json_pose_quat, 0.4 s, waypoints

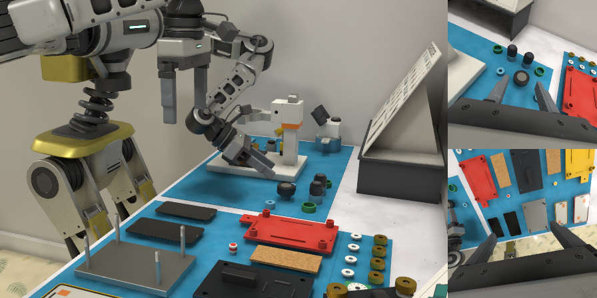R 380 -300 1037, 0 0 -100, 0 -100 0, 110. L 438 48 822, 79 22 -58, 27 -96 0, 54. Base. Camera 723 -1021 1211, -34 89 -30, 93 36 1
{"right": {"position": [0.380, -0.300, 1.037], "rotation": [0.000, 1.000, 0.000, 0.000], "gripper": 0.110}, "left": {"position": [0.438, 0.048, 0.822], "rotation": [0.062, -0.879, -0.124, -0.455], "gripper": 0.054}, "base": [0.000, 0.000, 0.000]}

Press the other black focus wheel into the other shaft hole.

{"left": {"position": [0.450, 0.050, 0.798], "rotation": [0.061, -0.880, -0.125, -0.454]}}
